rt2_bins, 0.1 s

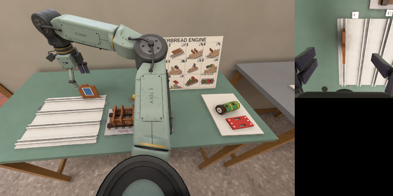R 707 280 140, 0 -1 -100, -100 0 0, 115. Base. Head -5 48. Camera 235 -7 501, 67 -6 -74, -8 -100 0

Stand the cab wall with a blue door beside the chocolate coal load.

0 128 128 125 129 128 128 11 128 128 128 128 128
